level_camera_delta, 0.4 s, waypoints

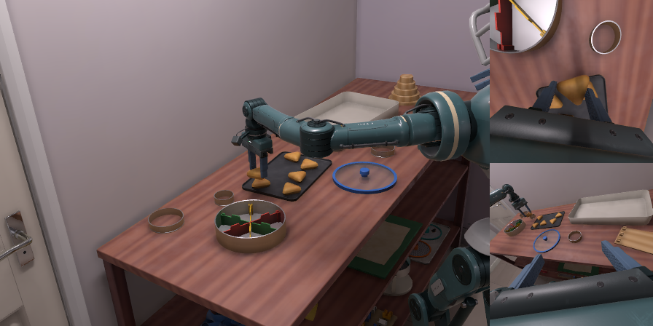R 748 595 1710, -87 45 18, 25 9 96, 110. L -10 762 1485, -1 100 0, -52 -1 85, 54. Base. Camera 864, -3 44 90, 100 7 0

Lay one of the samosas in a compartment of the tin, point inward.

R500500500 L443513357499503499499 B500500500
